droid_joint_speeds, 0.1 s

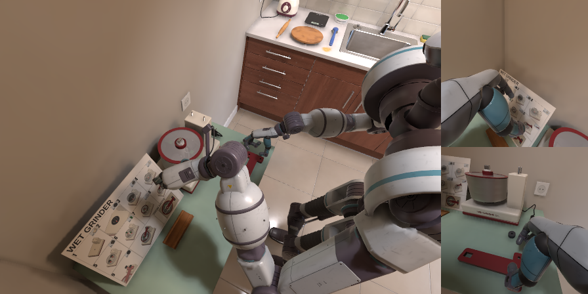R joints -16 34 -8 132 18 -52 48, 404 -193 67, 8 41 -91, 99 -17 2, 32, tips 23 22 137, 24 95 139, 8 54 93. L joints 33 25 -18 132 -1 -106 88, 636 213 365, 49 -30 -82, -55 -84 -2, 45, tips 21 -13 153, 21 -103 155, 9 -54 93. Torso joints 551. Base. Camera 384 512 1030, 16 -56 -81, -94 -34 4

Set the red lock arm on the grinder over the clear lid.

[0.04, -0.01, -0.13, -0.06, 0.01, 0.03, -0.08, 0.73, 0.000, 0.000, 0.000, 0.000, 0.000, 0.000, 0.000, 0.000, 0.000, 0.00, 0.00, 0.00, 0.00, 0.00, 0.00, 0.00, 0.62, 0.000, 0.000, 0.000, 0.000, 0.000, 0.000, 0.000, 0.000, 0.000, 0.000, 0.000, 0.000, 0.00]
